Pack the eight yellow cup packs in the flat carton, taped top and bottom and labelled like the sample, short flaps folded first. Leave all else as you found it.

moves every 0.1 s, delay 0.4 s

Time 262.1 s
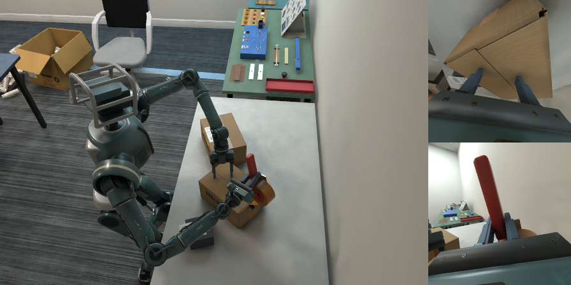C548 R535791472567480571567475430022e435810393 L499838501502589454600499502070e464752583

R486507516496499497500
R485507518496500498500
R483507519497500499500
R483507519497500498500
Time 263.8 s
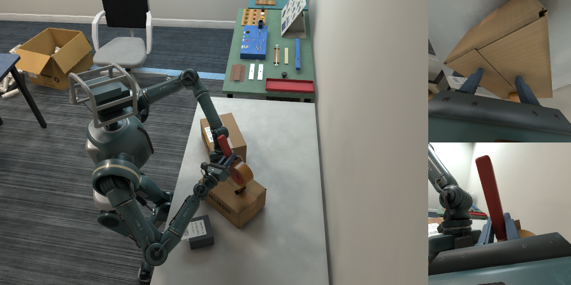C548 R511790497563481575560451437022e433815395 L499838501502589454600499502070e465753583

L526502529486523503500
L516506517490515502500
R500504500500500502500 L506512506
R492507509498500500500 L500515500
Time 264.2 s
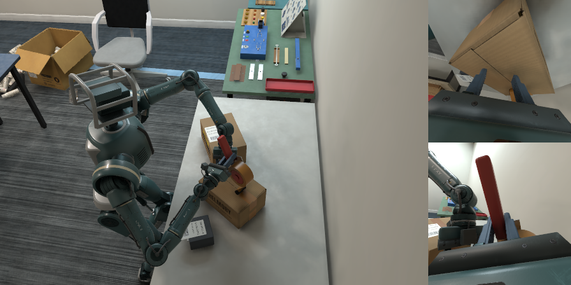C548 R511790496563480575560451437022e433815395 L502835505492585448599502487051e465761589

R482509519496500498500e500508507 L499515499
R477511525495500496500 L498515499
R477512526495500496500
R478512526495500497500
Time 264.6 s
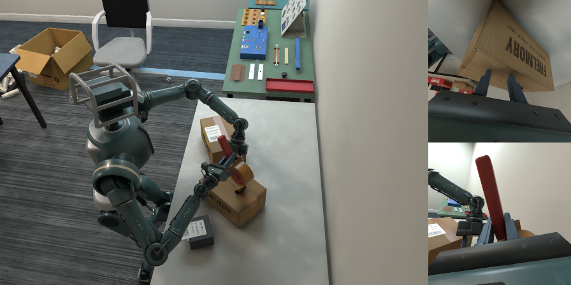C548 R511790497563480575560451437022e433815395 L509837512476576440594502466036e465774590

R477511526496500498500
R477511525496500498500
R477511525496500497500
R478511526496500497500
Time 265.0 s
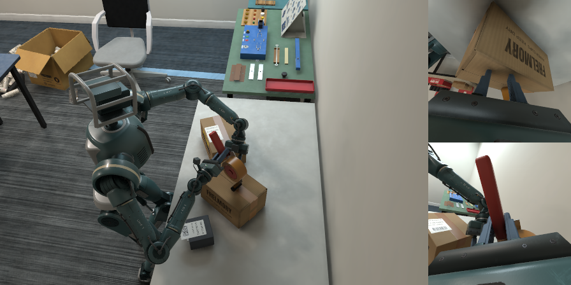C548 R502793506562482577555441441022e434818398 L510838513477576439594501466036e465775590

R478511526496500497500
R477510526496499497500e508508518 L496513496501501500500
R477510526496499497500e511506519
R477509526497500498500e515502520
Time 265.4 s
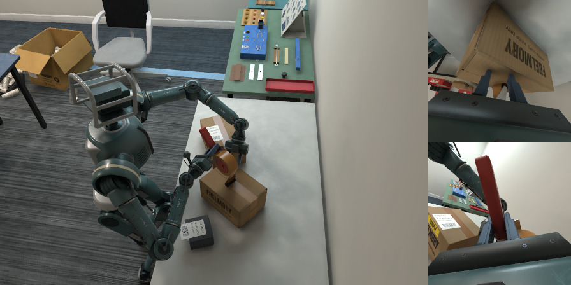C548 R492796516561484578550432447022e437820403 L510838513477576439594501466036e465775590

R477508526497500498500e515503522
R477508525498500499500e515501524
R477508525498500498500e512504526
R477508525498500498500e511505528
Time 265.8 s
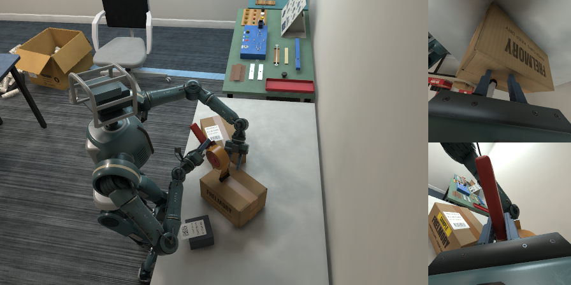C548 R482799527559486579545424453022e441823410 L510838513477576439594501465036e465775590

R478507525498499499500e512503529
R479505524498499499500e513500530
R481505521499500499500e513497529
R488507513e507498518
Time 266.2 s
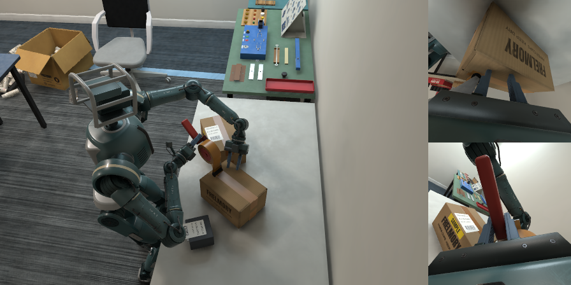C548 R472802537559487580540418458022e448823420 L510838513477576439594501465036e465775590

R495509505498500498500
R500512500
R501512499498500498500
R504508496
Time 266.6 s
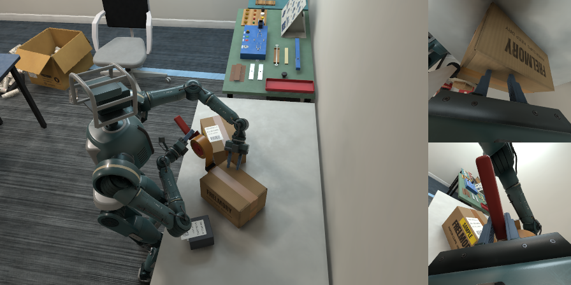C548 R463805547558489580538416461022e453823432 L510838514477576439594501465036e465775590

R508502493
R510499491
R510501491
R507510493
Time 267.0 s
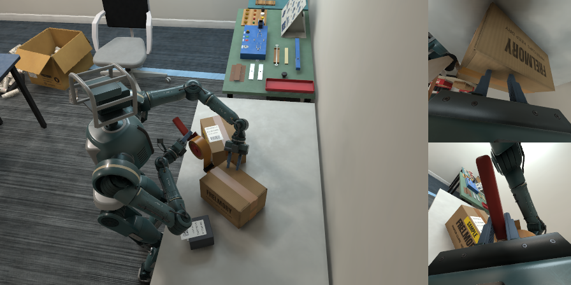C548 R461809549558489581537415462022e452824433 L510838513477576439594501465036e465775590

R505519496
R503525498 L496513497
R504522497
R507509493501500501500
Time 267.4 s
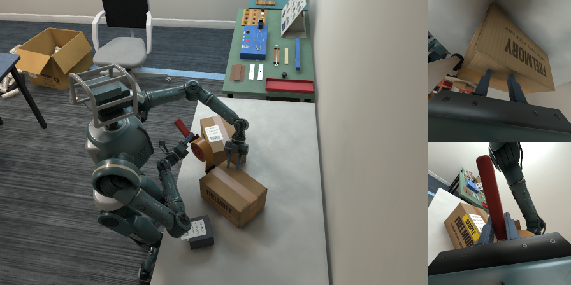C548 R464810546558489581538416461022e452823429 L510838513477576439594501465036e465775590

R511493490505500504500
R512485488507501506500
R512484488507501507500
R511486489507500506500
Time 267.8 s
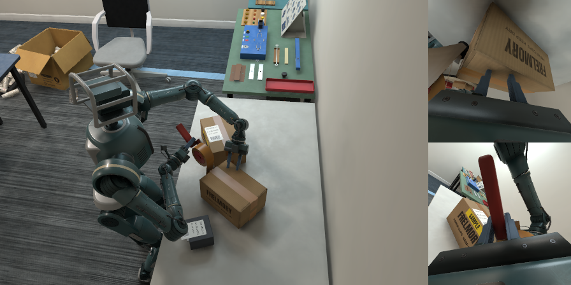C548 R464818545558489581538416461023e448826427 L510838513477576439594501465036e465775590

R510488490506500505500e494501492
R509490491505500504500e494502493
R508491492504500504500e497500494
R506495494502500502500e500498496
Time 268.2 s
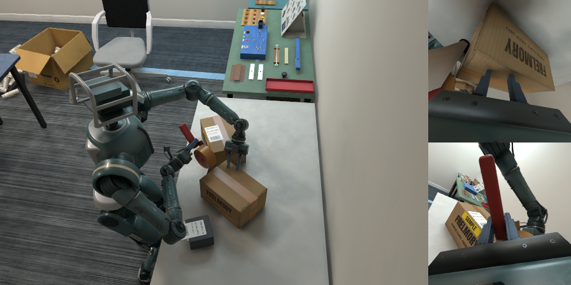C548 R468814541560486579546425452023e447825423 L510838513477576439594501465036e465775590

Re501498498
hold
hold
R493491513500501500500 L496490498
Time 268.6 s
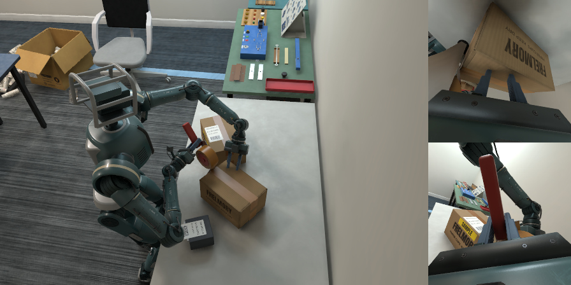C548 R472810538561484578552434446023e445826420 L510838513477576439594501465036e465775590

R486479524501501501500 L496468501502501499464
R485461522 L498454518501503492500
R492449509500499500500 L498458537500507484500
R500444500 L499469546500515473500
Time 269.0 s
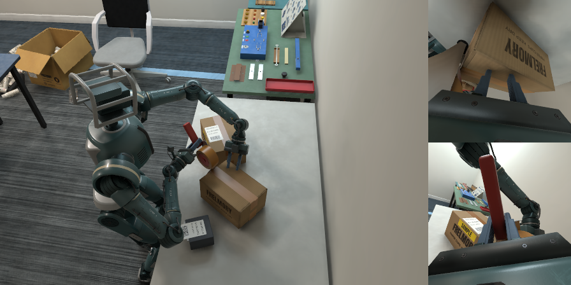C548 R472809537561484577553436445023e445826420 L510838513477576439594501465036e465775590

R505447495 L501477546502521463500
R518461480 L501480546505525458500
R531477463501499499500 L501480545508526458500e463488541
R541491452503497501500 L501480545511526459500e462490536
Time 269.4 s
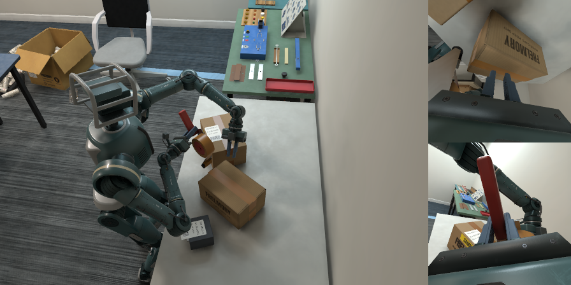C548 R468792544562484577554438444022e452824431 L509822523484580442590488458014e461766599

R542497450505494502500 L501480545514526460500
R541499451506491504500 L501479546518526462500
R541500451506490505500 L501479546521525463500
R541500451504490506500 L501479546525524464500
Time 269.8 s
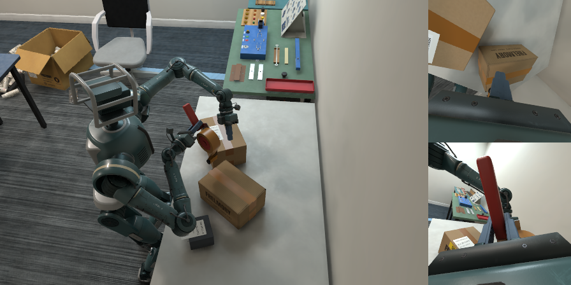C548 R477778534560483578555438444022e458811424 L509814542513585449550450429000e447760617

R540501452501490507500 L501478547526523466500
R540501453498490509500 L500475551524519472500
R540502453495490511500 L498475552519514479500
R541502452492492513500 L498483535511507489500
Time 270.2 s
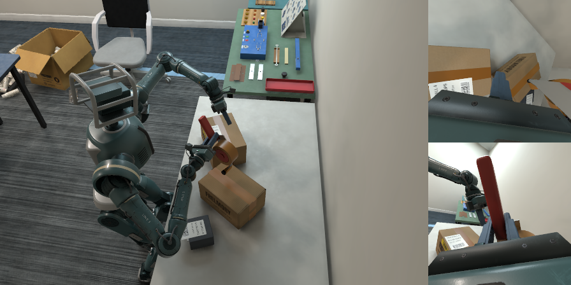C548 R495778513551480584567448447022e446805399 L509805561543581461492460409000e430759630

R541502451490494514500 L499494514
R542504449487496517500 L500500501501500500500
R542505449485498519500
R542504450483501520500 L500501500500500500500
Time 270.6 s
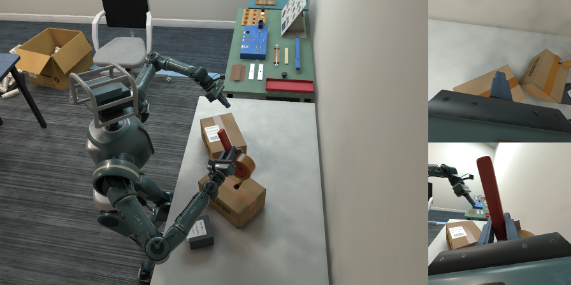C548 R512779494541490591581458459022e439793388 L509795581563572471461498408000e413764638

R542505451482503521500
R541508452481507523500
R537515457480512524500
R526530469479517523500
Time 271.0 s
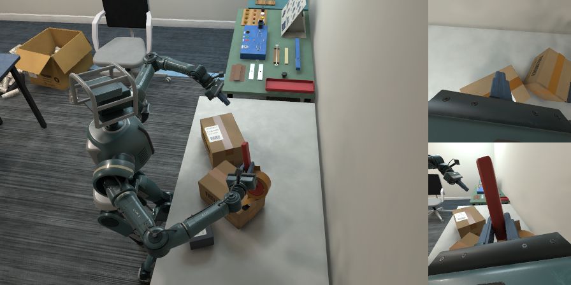C548 R529781472535517592592475469022e442775387 L509795582564572472460500408000e411765638

R515545483480520523500e514481519
R507555492481524522500e511484516
R504556495482526520500e511487517 Le500497501
R502556495483528519500e513488521
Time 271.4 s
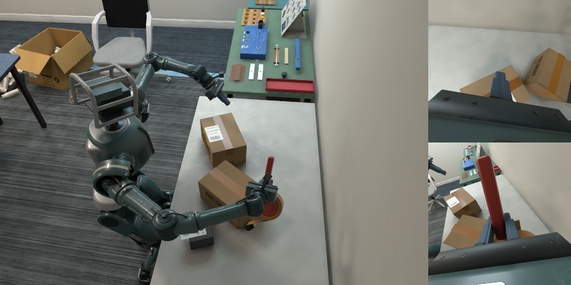C548 R545786453534552578592498461022e451763396 L509795582564572472460500408000e411765638

R502553494483530517500e517493525
R501553494483531517500e520505528
R501555495484530516500e524520531
R501560495487526514500e524532532
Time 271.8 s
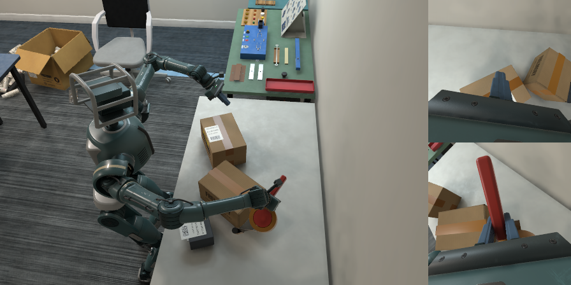C548 R549808448536580548572509431022e455757403 L509795582564572472460500408000e411765638

R501564496490521511500e522538534
R502565497494512507500e516541532 Le500504501
R502564499497505503500 Le500498500
R501558499
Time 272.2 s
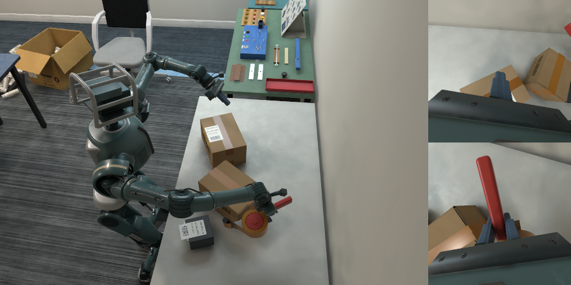C548 R549831446529595514535503406022e463759414 L509795582564572472460500408000e411764638

R499553500
R500537500
R499522500
R499508500
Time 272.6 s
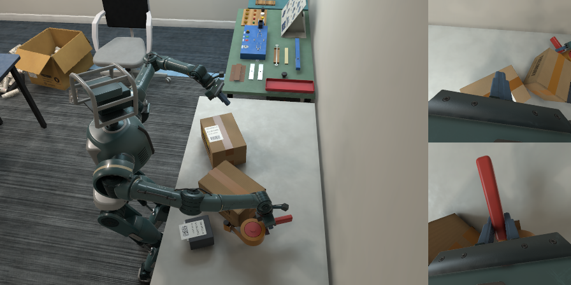C548 R551859445523597504520499402022e469775426 L509795582564572472460500408000e411764638

hold
hold
hold
R501500500500500501528
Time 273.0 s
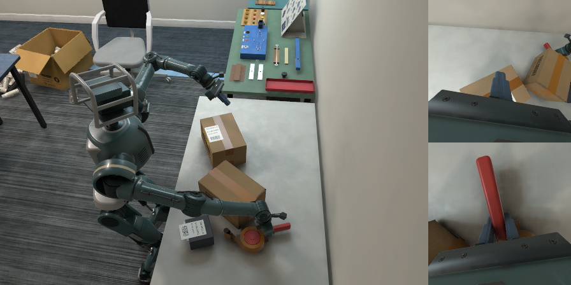C548 R550873445523597504520499402022e470788433 L509795582564572472460500408000e411764638

hold
hold
hold
hold
hold
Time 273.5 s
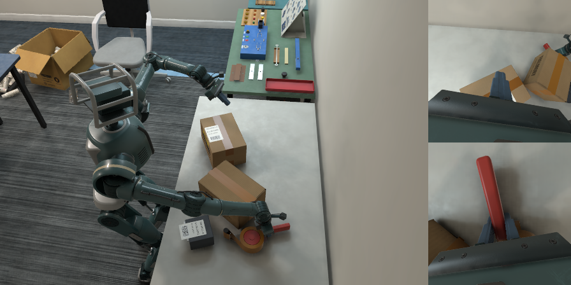C548 R550873445522597504521499402022e470790434 L509795582564572472460500408000e411764638

R500489500
R500468500
R499449499500500499474
R497444499
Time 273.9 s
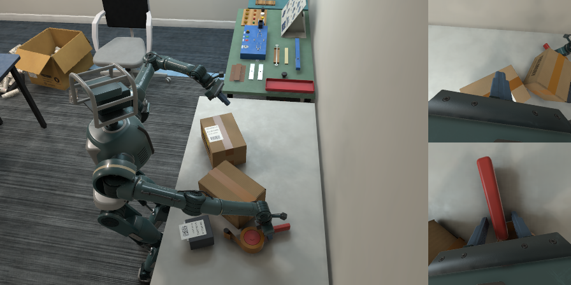C548 R550873445521598504521499402050e470790435 L509795582564572472460500408000e411764638

R491449496497493502500
R484457493491481504500
R481466491484470505500e493474487
R484476491480462506500e497481497
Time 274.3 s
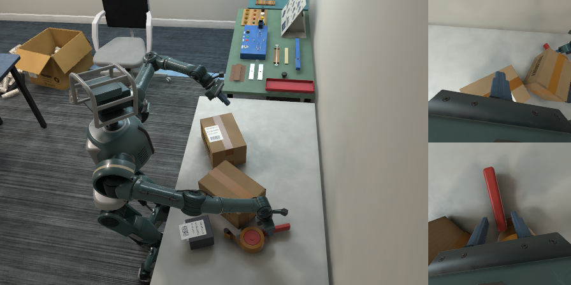C548 R550862445522597504521499402050e470780429 L509795582564572472460500408000e411764638

R488482492479459507500e499487502
R489484492478458508500e500490502 L500500500
R489484493478459509500e500491502
R490483493477459510500
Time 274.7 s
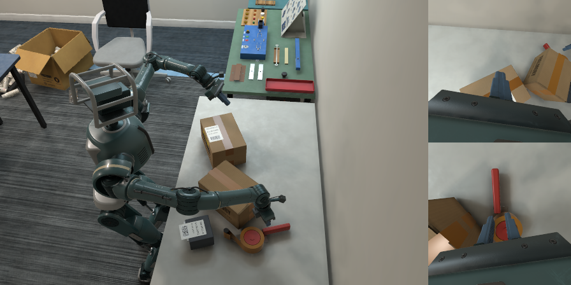C548 R545843442518598496543489411024e467766421 L509795582564572472460500408000e411764638

R491483492477459511500e498491500
R491482493477459512500e497489499
R490482492476460513500e497493496
R491481492475461513500e496491496
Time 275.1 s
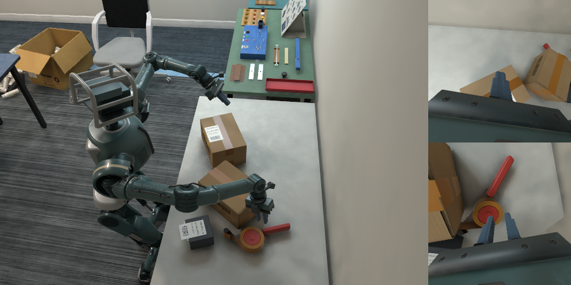C548 R540836439516596475586474457024e467761421 L509795582564572472460500408000e411764638

R491482493475463514500e496491496
R491481493473463515500e496491496
R491480493472464515500e495495492
R492480493471465515500e494493492
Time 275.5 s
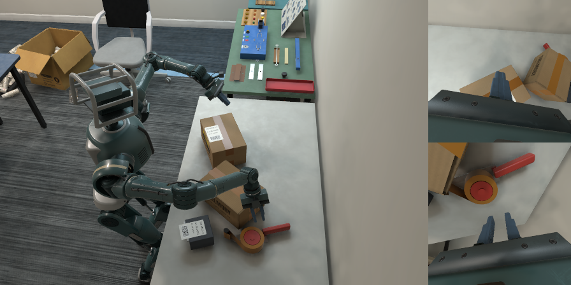C548 R536829436522586455597486520024e465756421 L509795582564572472460500408000e411764638

R492479494470467515500e494493492
R492478495468468515500e494491494
R491478495467470515500e493493491
R491477494465471515500e491489491
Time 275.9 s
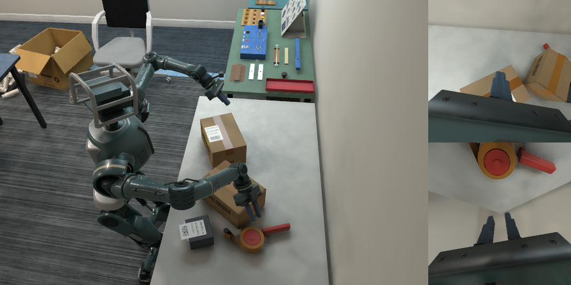C548 R532821433534571439572522566024e463753418 L509795582564572472460500408000e411764638

R491476495463472515500e491484495
R490475496462474514500
R486471495464478511500e486479493
R481464493469482509500e478479483
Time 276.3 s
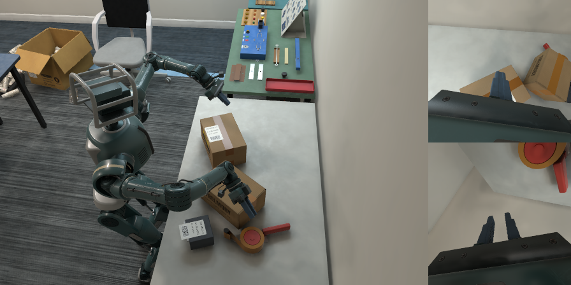C548 R529812431552550431530565570024e461750415 L509795582564572472460500408000e411764638

R482468493479488506500e477482483
R490482497490494503500
hold
hold
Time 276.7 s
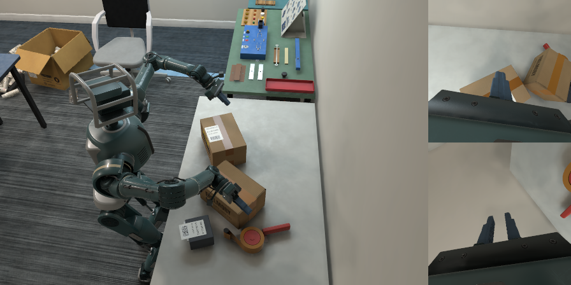C548 R524801429571525434494595530024e456742412 L509795582564572472460500408000e411764638

hold
B498500500
B491498500
B481496499
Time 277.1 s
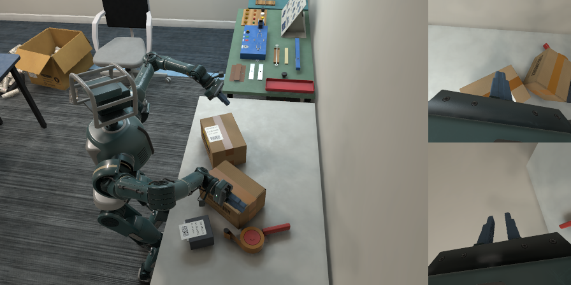C548 R519792427577517439486599510024e450737408 L509795582564572472460500408000e411764638

R498499499 B469494499
B460492499
B451490499
B444489499
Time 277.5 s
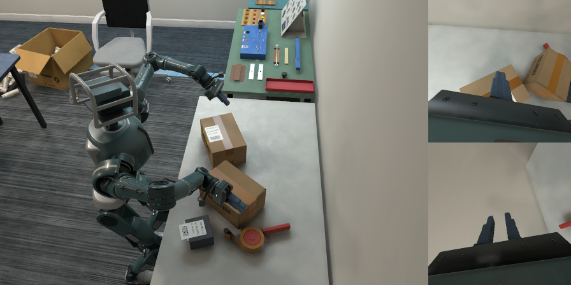C548 R519792427577517439486599510024e449737408 L508795582564572472460500408000e410764638

B438488498
B435487498
B432486498
B431486499
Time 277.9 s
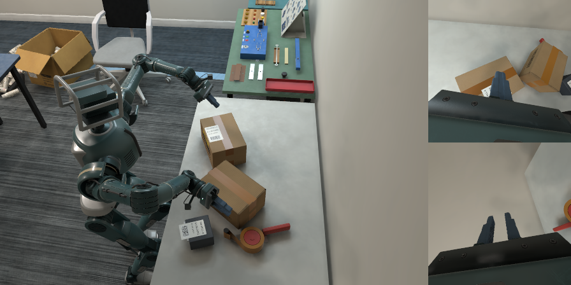C548 R503792423577517438486599510024e433737404 L493795578563572472460500409000e395764635

B431487498
B433487498
B437488498
B443489499
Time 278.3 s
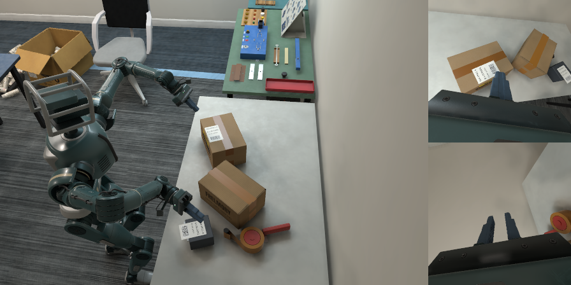C548 R476792416576517438486599510024e406737398 L466795571563572471459500409000e369764628

B451490499
B459491499
B467493499
B477496499
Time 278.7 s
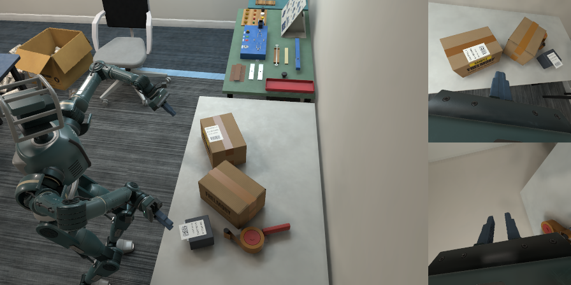C548 R447792410576517438486599510024e377737391 L438795565563572471459500409000e342764622

B487498500
hold
hold
hold
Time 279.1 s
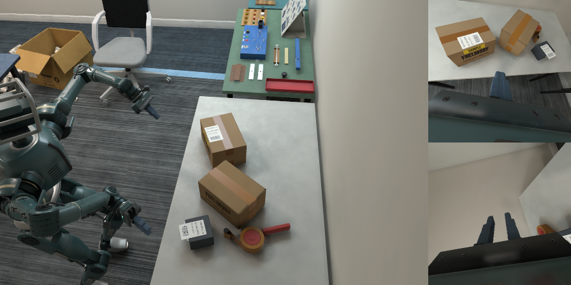C548 R429792405576517437487599510024e359737387 L421794560563572471458500409000e324764618

hold
hold
hold
hold
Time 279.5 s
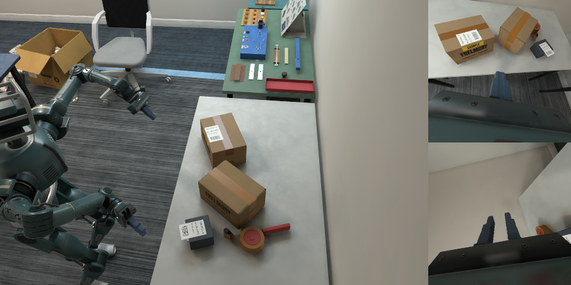C548 R426792405576517437486599510024e356737387 L418795560563572471458500409000e321764618

R518517512495503499500
R535534527490505498500
R539546542489505498500
R529546548492503497500
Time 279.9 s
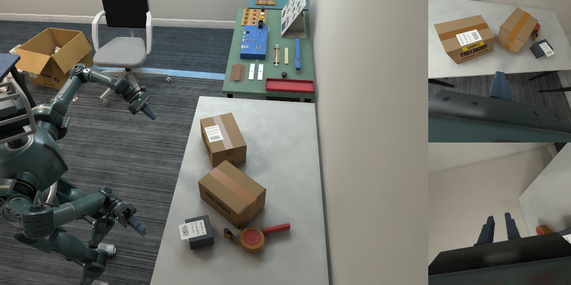C548 R426792405576517437486599510024e356737387 L418795560563572471458500409000e321764618

R517545553495501496500
R510544557497499495500
R503544560500498495500e512552552
R496542560501498496500
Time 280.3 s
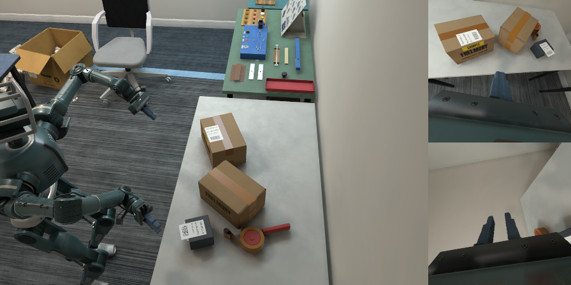C548 R438806417572507431489599499024e370747404 L418795560563572471458500409000e321764618

R490539557503498496500
R487533552503498497500
R491520533
R496507513
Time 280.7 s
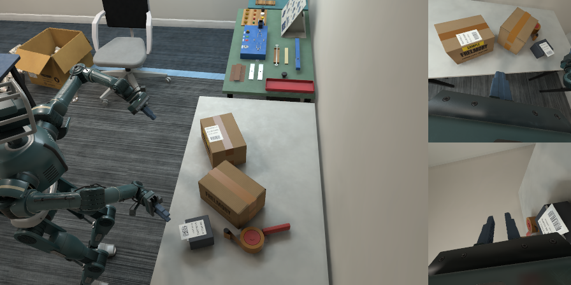C548 R441824441573500432496600496024e379768428 L418795560563572471458500409000e321764618

R500501500
hold
hold
hold
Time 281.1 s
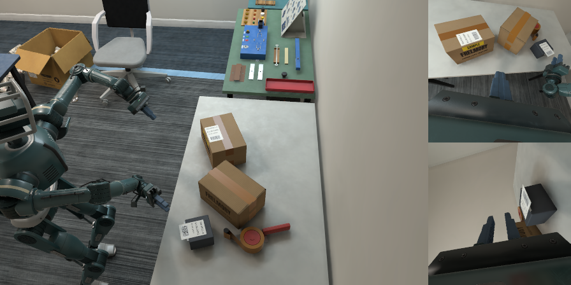C548 R437835458574499433500600499024e377782444 L417795560563572471458500409000e321764618

R500499500
hold
R500499500
hold
hold
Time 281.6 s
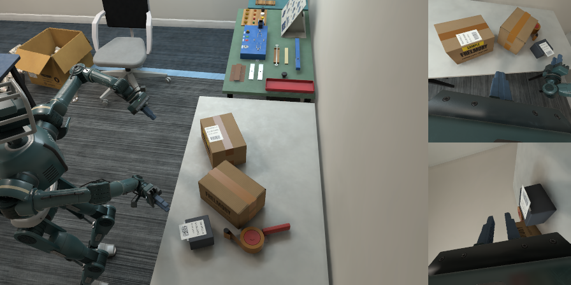C548 R437835458574500433500600499024e377783445 L417795560563572471458500409000e321764618

hold
R504514497
R507528493
R509536492
R509534492
R510532491
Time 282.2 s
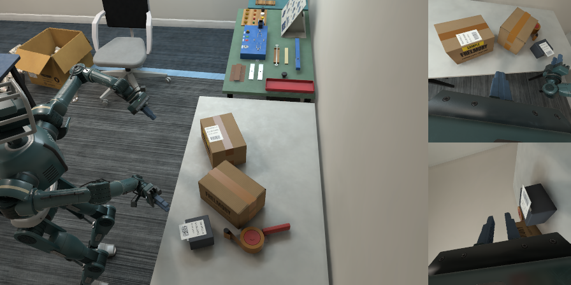C548 R437835458574500433500600499024e377782445 L417795560563572471458500409000e321764618

R512527489
R514517488
R515508486
R516503485
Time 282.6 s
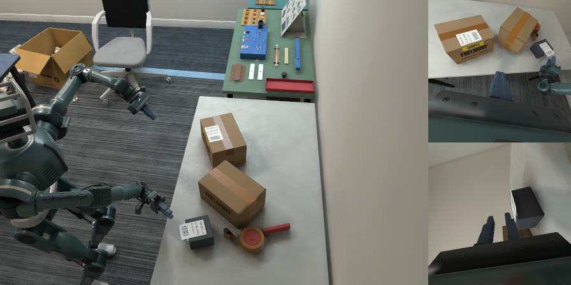C548 R441848455574499433500600499024e375793447 L418795560563572471458500409000e321764618

R514503486
R509502492
hold
hold
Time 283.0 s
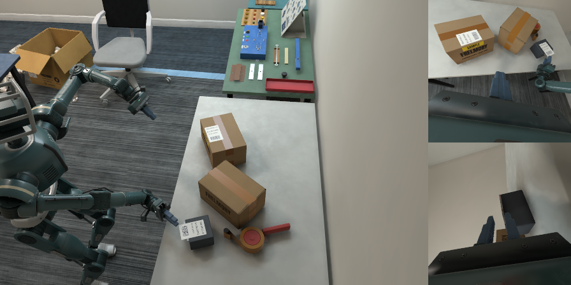C548 R446855450574499433500600499024e372801447 L418795560563572471458500409000e321764618

R500500500500500500476
hold
hold
hold
